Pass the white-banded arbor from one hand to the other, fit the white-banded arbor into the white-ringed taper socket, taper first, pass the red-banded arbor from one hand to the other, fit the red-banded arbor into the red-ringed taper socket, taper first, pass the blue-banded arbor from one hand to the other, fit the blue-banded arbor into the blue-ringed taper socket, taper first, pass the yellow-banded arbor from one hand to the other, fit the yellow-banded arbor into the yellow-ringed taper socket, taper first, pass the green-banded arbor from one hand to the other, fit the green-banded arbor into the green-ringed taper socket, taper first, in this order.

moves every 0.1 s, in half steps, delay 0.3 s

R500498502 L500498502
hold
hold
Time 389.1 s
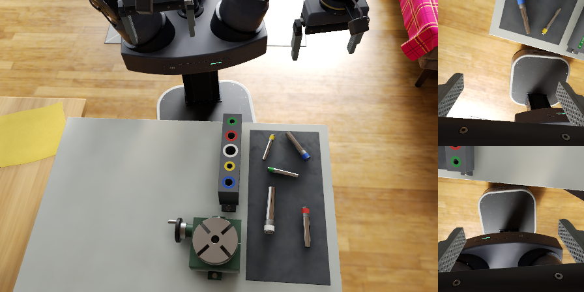C561 R465639393500600500401500489110e409586447 L549649386500600500401500489110e549589465

R498500502
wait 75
R509500497503496496460 L489498482500502500460
R520504491506492491460 L479500458500502500460
R532508481511488486460 L467500430500504500460
R539510476513486482500 L462500412500506500500
R543510475514484480460 L457502405498508500460
R543508475514484480460 L456508403498508500460
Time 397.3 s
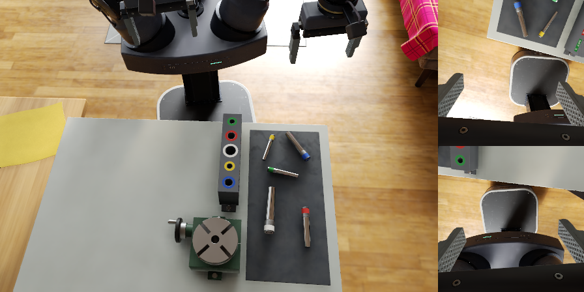C561 R467639392503600502401503486110e410586445 L547649382500600500401500490110e549589460

R543508475516484480460 L457516407498506500500
R545508475516484480474 L457528407498506500500
R545510475514484480500 L462546414500508500500
R543508477514484480500 L464558423500508500500
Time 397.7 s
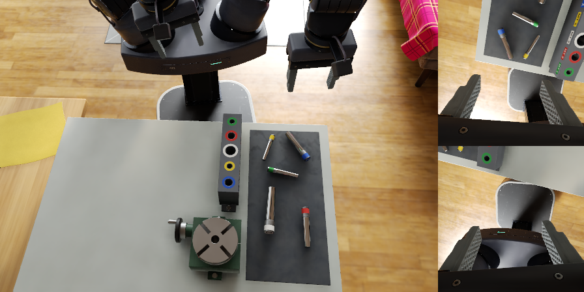C561 R477642385517598515405520475057e417589434 L538651360500600500400500495070e543597436

R543508477516484480500 L469572432498506500500
R543508475516484480500 L473582443498506500500
R545508475514484480500 L479592454498506500500
R543508477514484480500 L482596460498508500500
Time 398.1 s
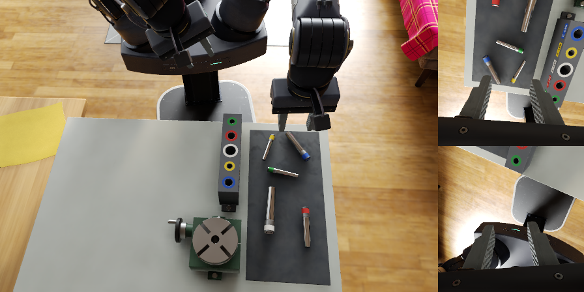C561 R486644380526593526412534468038e421593426 L531659344500600501400500500045e538606422

R543506477514484480500 L485600467498508500500
R541506476514484480500 L485600469498506500500
R531506483511488484500 L485602469500506500500
R520504489508492489500 L485598469500506500500
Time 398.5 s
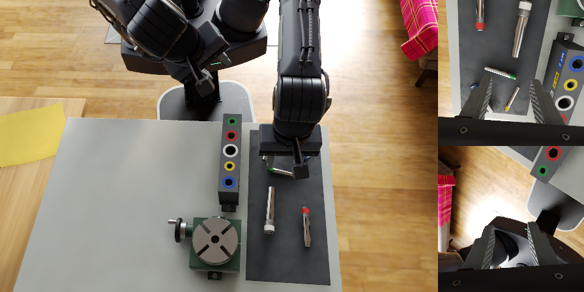C561 R495646374535585540422550462038e428601414 L526678333500600501400500505045e534617411

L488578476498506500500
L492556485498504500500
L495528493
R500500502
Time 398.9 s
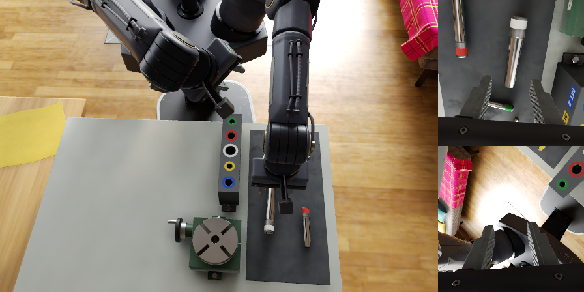C561 R502647370540577550432561460038e434610406 L523700326500600501400500509045e532629403

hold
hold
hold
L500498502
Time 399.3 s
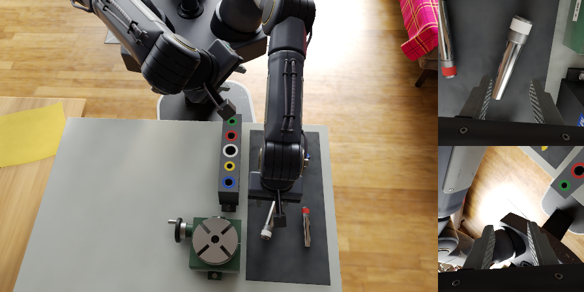C561 R502647370540577550432562460038e434610405 L522708323500600500401500511045e530634400

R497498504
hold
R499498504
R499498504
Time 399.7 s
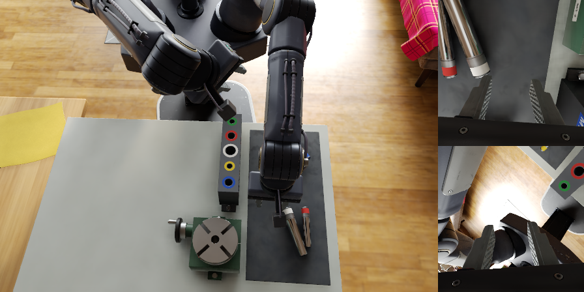C561 R502647370540577550432562460038e434610405 L522708323500600500401500511045e530634400

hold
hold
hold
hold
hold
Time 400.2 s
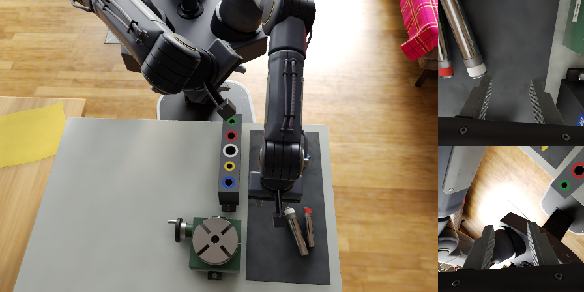C561 R502647370540577550432562460038e434610405 L522708323500600500401500511045e531634400

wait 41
L509498497496494499487
L518498491492486501500
L529496483488476500500
L535496475486470500500
L539496474484466497500
L539498476484466497500
L532498479486472500500
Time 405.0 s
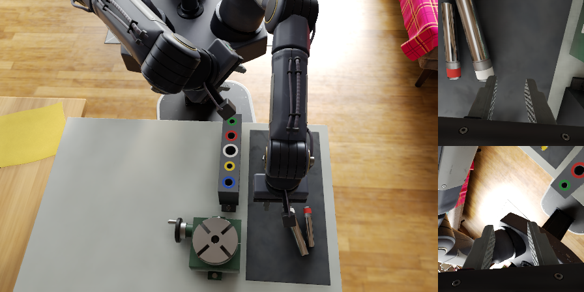C561 R502647370540577550432562460038e434610405 L525707321500600495400500502032e532633401

L523496486490480500500
L511496494
L504498499498496500500
hold
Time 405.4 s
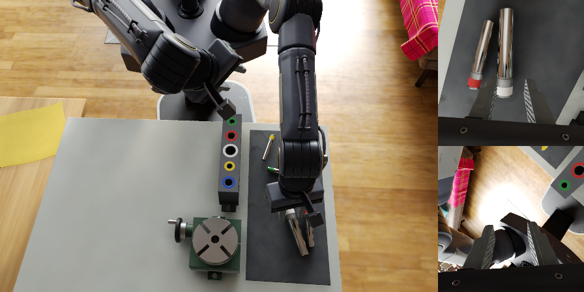C561 R502647370540577550432562460038e434610405 L533707315504599485402500478032e534633401

hold
hold
hold
L497496504
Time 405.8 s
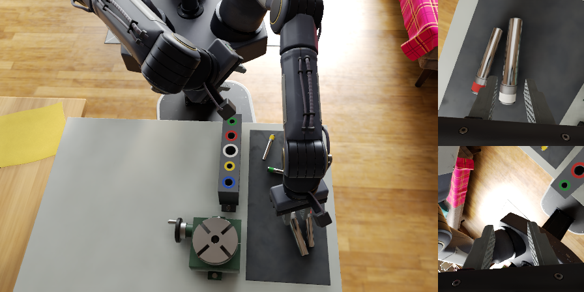C561 R502647370540577550432562460038e434610405 L535707314504598483404500474032e534633401

L497496506
hold
hold
L498498502
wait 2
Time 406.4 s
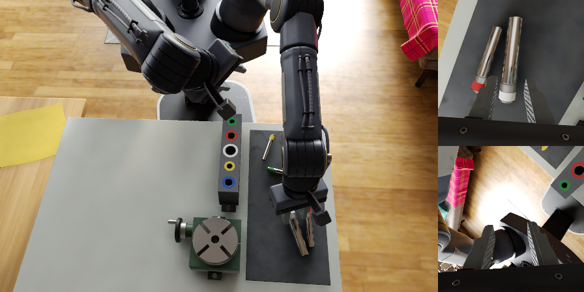C561 R502647370540577550432562460038e434610405 L535707314504598483404500474032e535633402

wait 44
L500506500
L500514498500502500500
L501522494500504500500
L501526492500504500500
L501524492
L501520494
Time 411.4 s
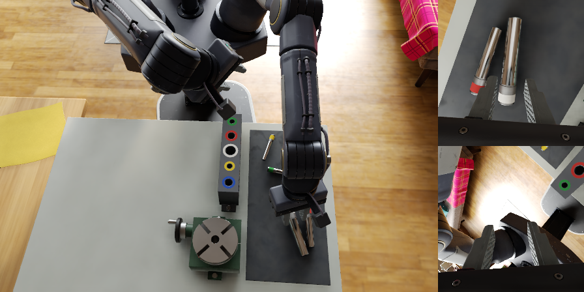C561 R502647370540577550432562460038e434610405 L535708314504598483403500474032e534634401

L499516496
L498516498
L498514498
L500508500
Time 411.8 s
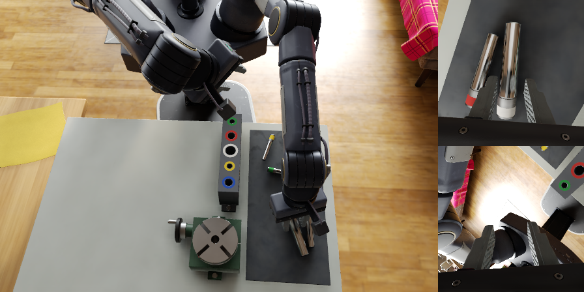C561 R502647370540577550432562460038e434610405 L535714312504599483403500476032e534639399

L500504502
L500500502
hold
hold
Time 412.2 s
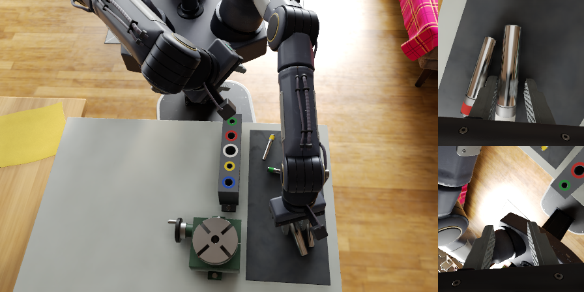C561 R502647370540577550432562460038e434610405 L535717311504599483403500476032e533642398

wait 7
L499498504500500500468
hold
hold
L498498502
hold
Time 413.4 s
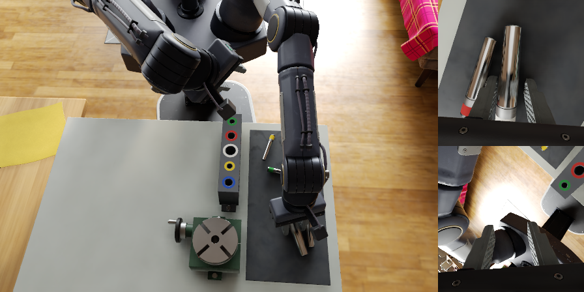C561 R502647370540577550432562460038e434610405 L535717311504599483403500476032e533642398

hold
hold
hold
hold
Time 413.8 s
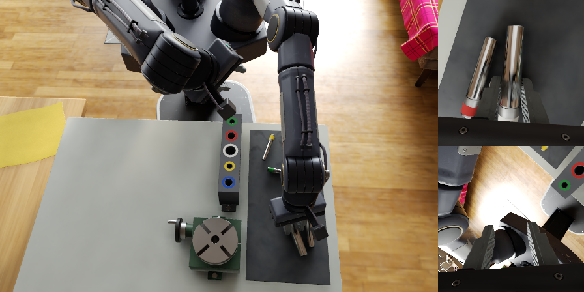C561 R502647370540577550432562460038e434610405 L535717311504599483403500476023e533643398

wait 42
R499502504494498501500 L500486502
R499504506485498504500 L499474504
R500506510475498506500 L497452506500500502500
R500508514466498508500 L494438511503500505500
R500510514464498508500 L489424518506500511500
R498510512464498508500 L483422528511498518500
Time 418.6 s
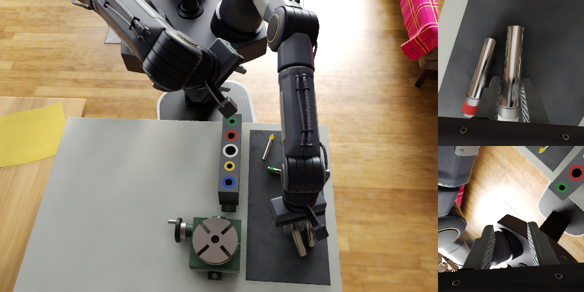C561 R502648370539579547432559457038e433609407 L535715311504599483403500476023e533642398

R498510510464496508500 L480418531512496522500
R498508510462496510500 L480418535514496525500
R498508510462498510500 L474422544516496525500
R500506510466498508500 L474434546514498525500
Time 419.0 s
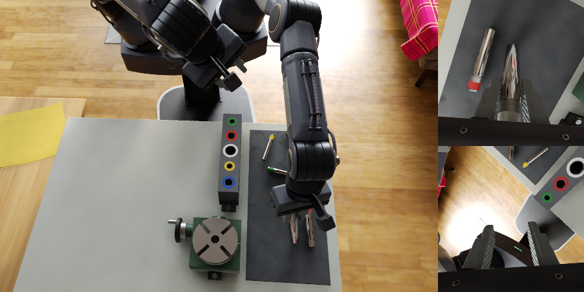C561 R502650372534590527429543444038e431600416 L533701314496599488403493475024e534638400

R499504506479498505500 L482460531509498516500
hold
hold
hold
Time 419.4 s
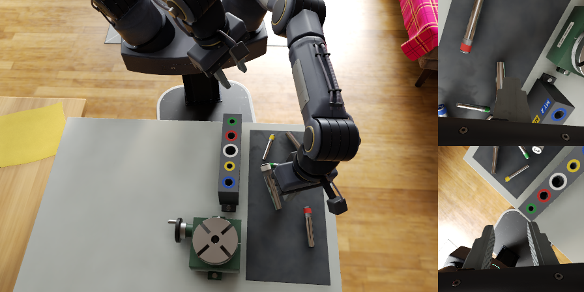C561 R502652374527596501429520433038e428593427 L528684322478597498407478471000e537634402

hold
hold
hold
L481500515498496498540
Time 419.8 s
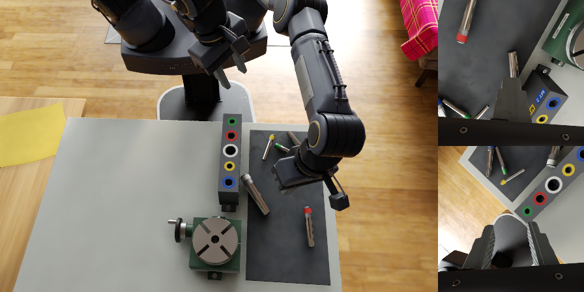C561 R502652374526596500429519432038e428593427 L528684322477597499407477471000e536634401

L462506530499492496540
L444522545499488494540
L437546550499486492540
L446570544497484491531
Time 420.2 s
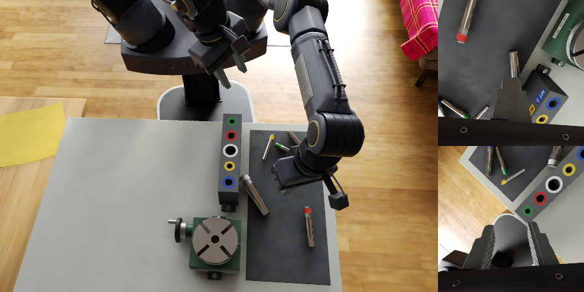C561 R502652374526596500429519432038e428593427 L526684323477597499407478470000e537632403

L465584528497484491500
L481582517499488492500
L492562509499492494500
L497534504
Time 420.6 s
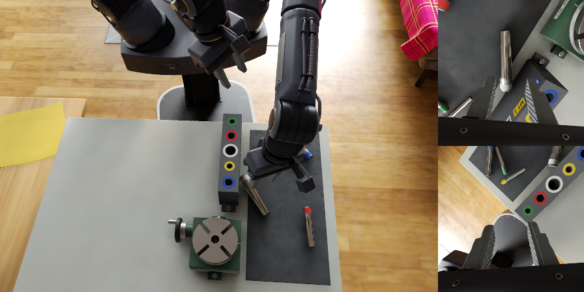C561 R502652374526596500429519432038e428593427 L515693332483598495410482461042e536618411

hold
hold
hold
L500506500500498500494
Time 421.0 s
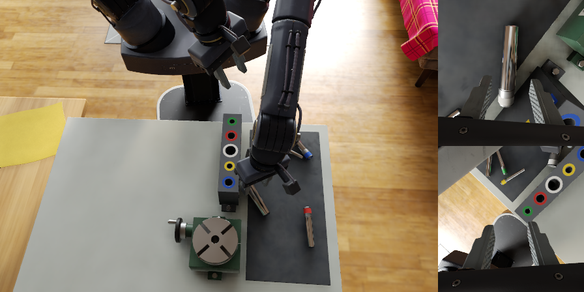C561 R502652374526596500429519432038e428593427 L513707334488599494412486455044e534619409

L501516496
L503526494500498500500
L503530492500498500500
L503530492
L503526494
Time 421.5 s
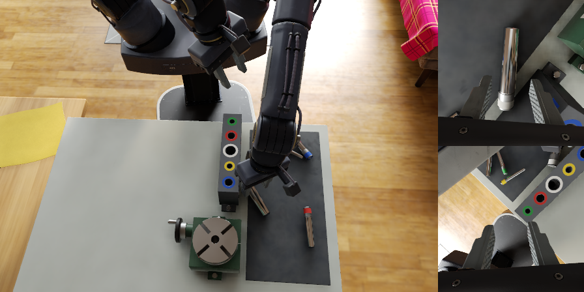C561 R502652374526596500429519432038e428593427 L513709333488599494412486454044e534620408

L503520496
L502514498
hold
hold
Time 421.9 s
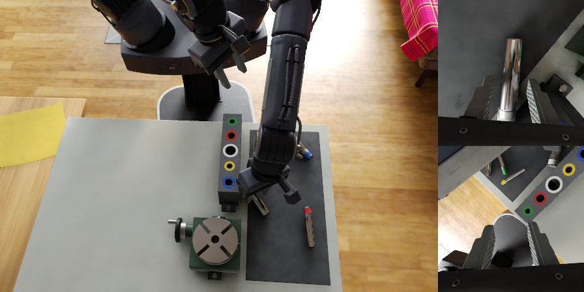C561 R502652374526596500429519432038e428593427 L514715331488599494413486454038e534624406

hold
hold
L500498502500500500462
hold
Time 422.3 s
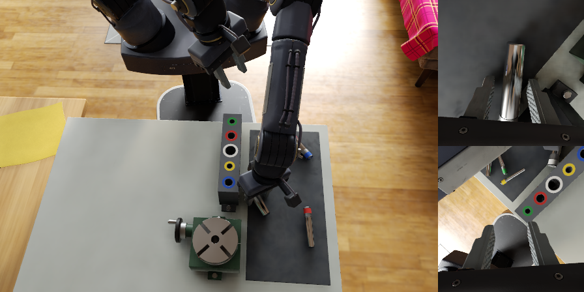C561 R502652374526596500429519432038e428593427 L514717331488599494413486454038e534626405

hold
hold
hold
hold
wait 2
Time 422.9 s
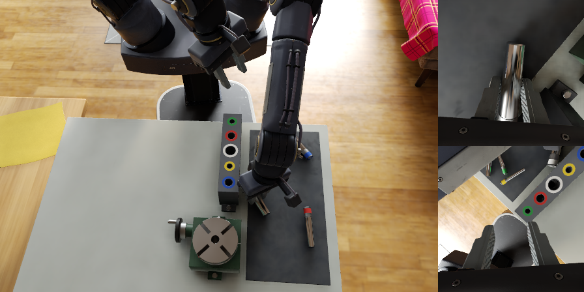C561 R502652374526596500429519432038e428593427 L514717331487599494413486454022e534626405

R490496498494500501500 L506484501
R479494494487498502500 L510468502
R467490490479496503500 L512442502503498505500
R459488489473494502500 L507424505506498511500
R456488484469494503500 L501410508513496520500
R454488484469496503500 L488408512517496529500
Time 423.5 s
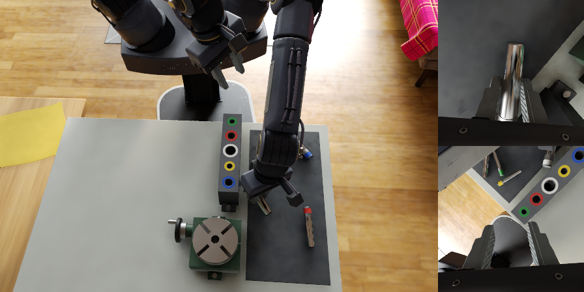C561 R500651373526597495429515431038e425591430 L516713331487599494413486453022e535624406

R456488484471496503500 L481410515521494532500
R456486484471496503500 L475408516523494532500
R454486482471496503500 L466408519523494534500
R456488482471496503500 L458416521521494534500
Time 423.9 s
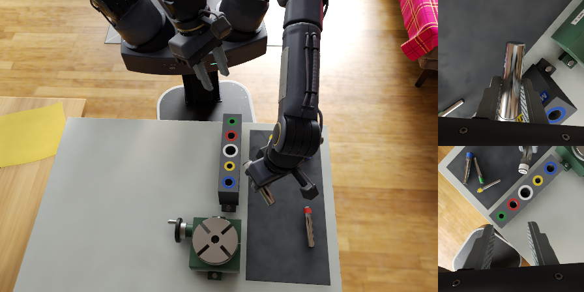C561 R492649370525594477432500427038e419588436 L515698332475597502416479450022e538623408

R456490482471494503500 L447422525521494532500
R457492480471494503500 L434430529523494532500
R463496477473496504500 L426444532521494534500
R471502479475498504500 L419454535521494534500
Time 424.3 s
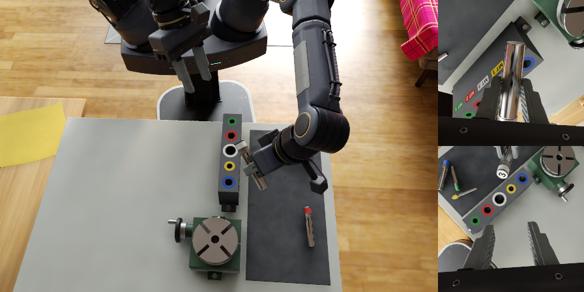C561 R483647366524588459434484427038e412586443 L509680335452587514425468442022e540627406

R484502487482498501500 L417464536521494534500
R493502493490498500500 L415474534521496532500
L428484528518496527500
L450492520513496520500
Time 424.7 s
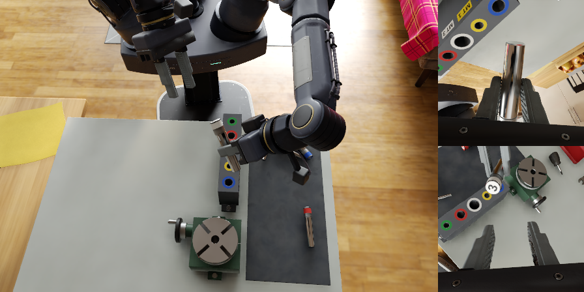C561 R475646361523579444437468429038e406586448 L494668341433570524436461434022e540626406

L476496512
L491496507
hold
hold
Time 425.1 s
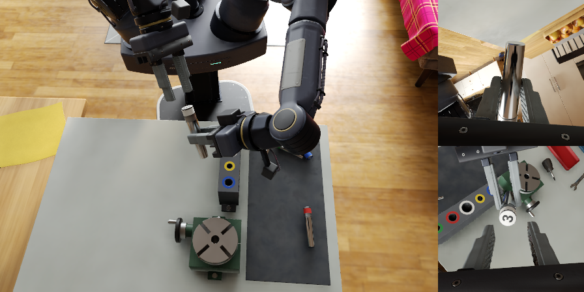C561 R474647360524577440438465430038e406586449 L479664347420552530446459427022e541626407

hold
L502498502502500502500
R500504500
R503512492
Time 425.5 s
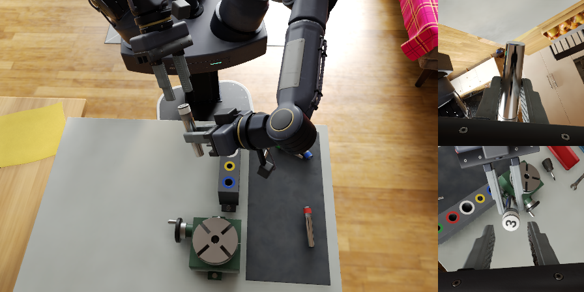C561 R474647360524577440438465430038e406586449 L478664348419551530447459426022e541626407

R505522485 L500496502
R508530477498500500500
R508532477
R507526483
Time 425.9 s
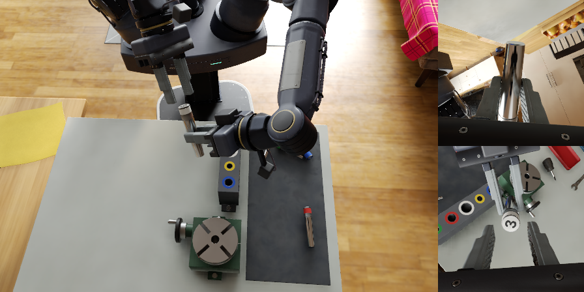C561 R475649359523577440438465430038e406586448 L478664348419550530447459426022e542626407

R504514490
R501504496
hold
hold
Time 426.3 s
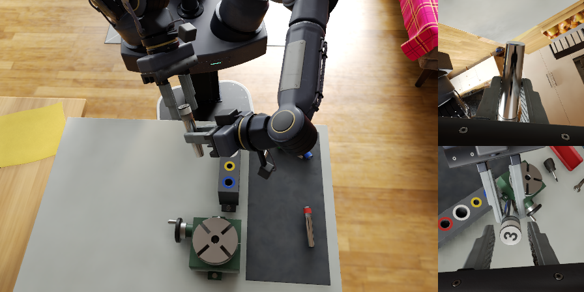C561 R477655354523576440438464430038e410586444 L478664347419551530447459426022e542626407

R501500504500500500462
hold
R500498502
hold
hold
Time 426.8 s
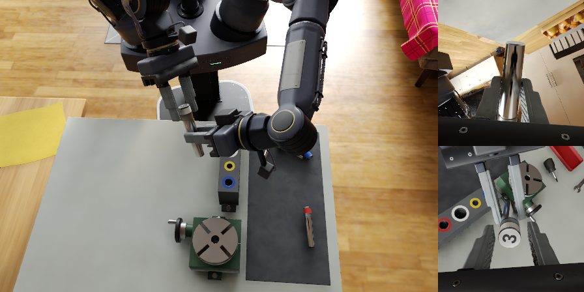C561 R477655353524576440438464430038e411586443 L478664348419551530447459426022e542626407

hold
hold
hold
hold
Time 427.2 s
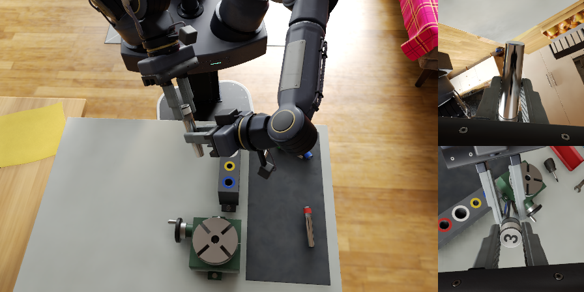C561 R477655353524576440438464430023e411586443 L478664347419550530447459426022e542626407

hold
L499498504500500500520
hold
hold
R500498502 L500498502
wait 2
L508494501
L521486495
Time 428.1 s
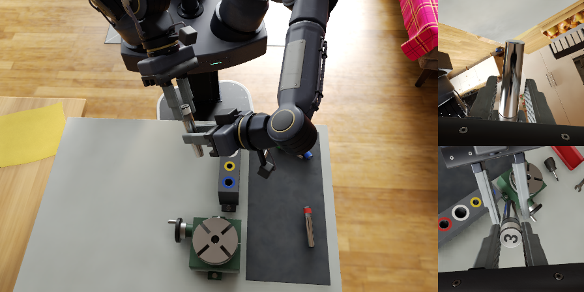C561 R477656353523577440438465430023e411586443 L478664348419550530447459426039e542626407

R502496502 L540480489496500497496
R504498503502502500500 L557482485495504493500
R512500502508504501500 L567496487490508488500
R522502502516508503500 L567520489483512483500
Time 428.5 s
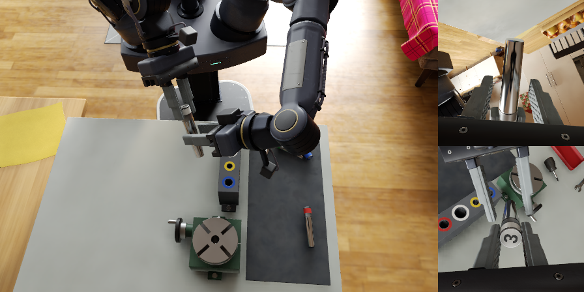C561 R477656353523577440438464430023e411586443 L480663347419550530447459426042e542627407

R528504501522512504500 L566534491477514478500
R532506503524512504500 L563542490478516476500
R532506503524512504500 L563544488478518476500
R532506503526512504500 L562546484476518476500
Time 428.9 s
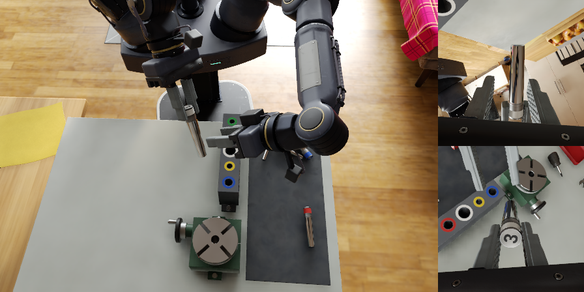C561 R480657353519582446435470430023e416588438 L495664343426561529438457434038e541630405

R530506503526514504500 L560546482476516476500
R530508503524514504500 L558546480476516474500
R532510503524512504500 L559548478476516474500
R532510503526512504500 L555548473476516474500
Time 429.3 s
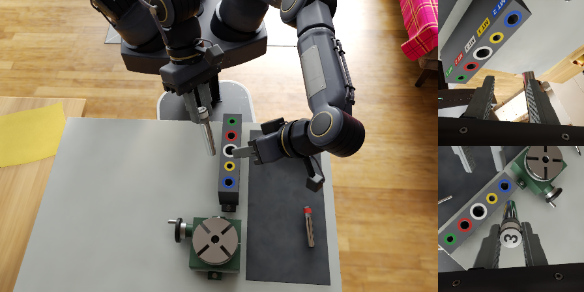C561 R486658353513591460431479431023e423590432 L507672340440575526426459447038e541632403

R530512503526512504500 L554548471476516476500
R528514505524512504500 L552546468476516476500
R523520506523512506500 L550546468476516476500
R517522505523512506500 L546546465476516476500
